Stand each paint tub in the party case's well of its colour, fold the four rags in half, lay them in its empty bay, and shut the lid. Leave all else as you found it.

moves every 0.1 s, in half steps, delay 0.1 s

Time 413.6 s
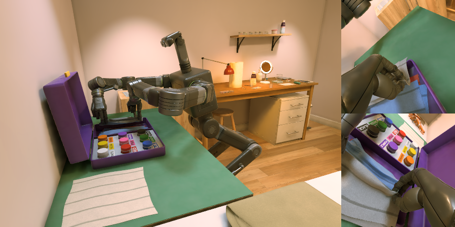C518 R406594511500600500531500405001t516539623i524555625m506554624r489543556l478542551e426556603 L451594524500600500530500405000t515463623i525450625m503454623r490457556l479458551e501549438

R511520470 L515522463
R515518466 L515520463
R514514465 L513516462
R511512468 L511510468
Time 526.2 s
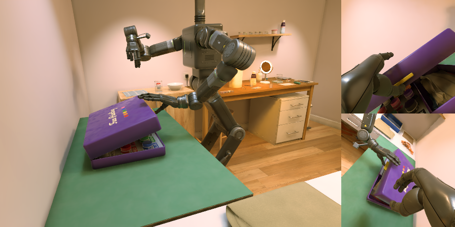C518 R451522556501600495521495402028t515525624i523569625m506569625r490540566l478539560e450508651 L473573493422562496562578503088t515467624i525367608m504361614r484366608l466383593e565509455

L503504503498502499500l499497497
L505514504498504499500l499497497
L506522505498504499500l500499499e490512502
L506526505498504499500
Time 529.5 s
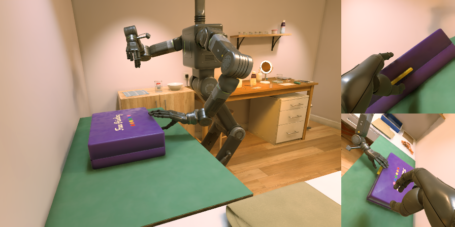C518 R451522556501600495521495402028t515525624i523569625m506569625r490540566l478539560e450508651 L486595494424565503564576497086t515465624i525367608m504361614r484366608l465381591e565519458

L502498501
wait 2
Rt500494500i500505500m500505500 L506478499t500541501i496527516m500530512r503523512l507516512
Rt500489500i500511500m500511500 L509458495500498497500t499544500r503524512
Rt500484500i500516500m500516500 L513438487499496494500m500527509
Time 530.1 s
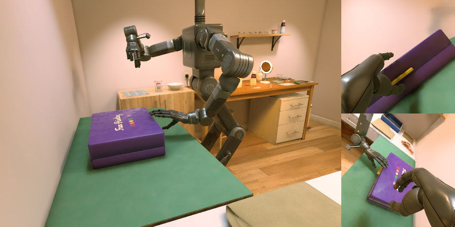C518 R451522555501600495521495402033t515523624i523571625m506571625r490540566l478539560e450508651 L487592494424565503565576497090t514483627i523380617m504375621r486377615l469389598e566515456

Rt500482500i500518500m500518500 L514428480501492493500t501517496i499509503m500513501r501512504
Rt500481500i500518500m500518500 L515420469500490490500m500506500
Rt500481500i500518500m500518500 L516418459502486488500
Rt500485499i500513500m500514500 L517418451501484486500
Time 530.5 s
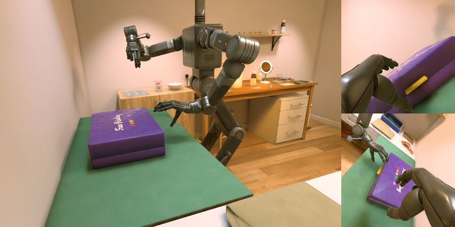C518 R451522556501600495521495402077t515501625i523593626m506593626r490540566l478539560e450508651 L490578488428570498570572502096t515510623i521399626m504395625r487394622l473400605e569496453

L515420450501484486500
Ri500502499 L514426452501486486500
L512434453501486486500e522402521
Ri500501500 L511444458500486487500
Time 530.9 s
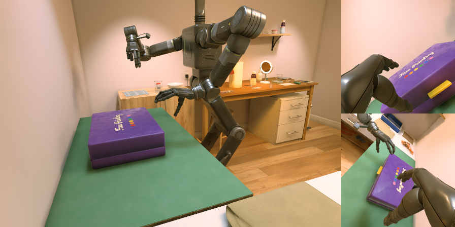C518 R451522556501600495521495402096t515490624i523603625m506604626r490540566l478539560e450508651 L493563477437577492576564511096t515510623i521400626m504395625r488395622l473400605e573474456

L510454466500488490500
L509466476501492493500
L506474484501494496500
L502486491500498497500
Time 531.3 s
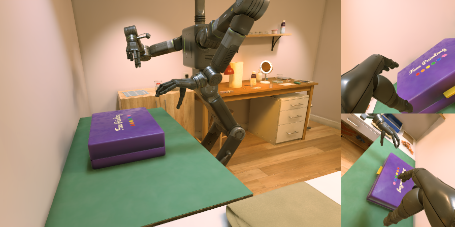C518 R451522556501600495521495402096t515490624i523604625m506604626r490540566l478539560e450508651 L496554470443581488579558517096t515510623i521400626m504395625r488395622l473400605e576462460

hold
hold
hold
hold
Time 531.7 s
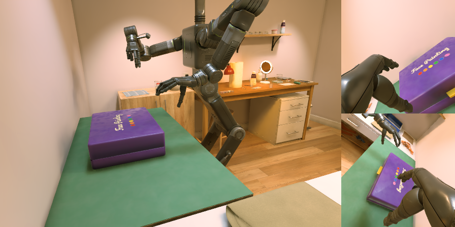C518 R451522556501600495521495402096t515490624i523604625m506604626r490540566l478539560e450508651 L496553469444582488580558518096t515510623i521400626m504395625r488395622l473400604e576461460

hold
hold
L499498502
hold
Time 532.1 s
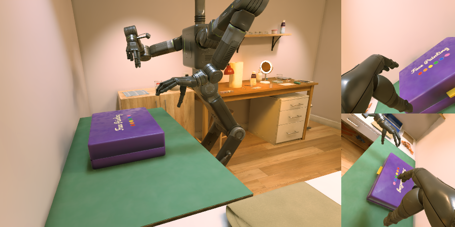C518 R451522556501600495521495402096t515490624i523604625m506604626r490540566l478539560e450508651 L496553469444582488580558517096t515510623i521400626m504395625r488395622l473400604e576461460

hold
hold
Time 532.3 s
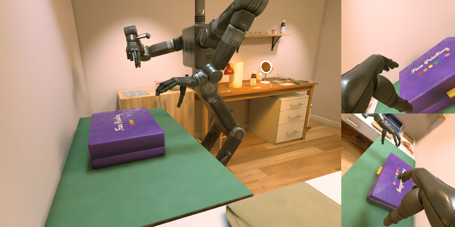C518 R451522556501600495521495402096t515490624i523604625m506604626r490540566l478539560e450508651 L496554469444582488580558517096t515510623i521400626m504395625r488395622l473400604e576461460

hold
hold
hold
hold
hold
hold
hold
hold
hold
hold
hold
Ll499498499
done
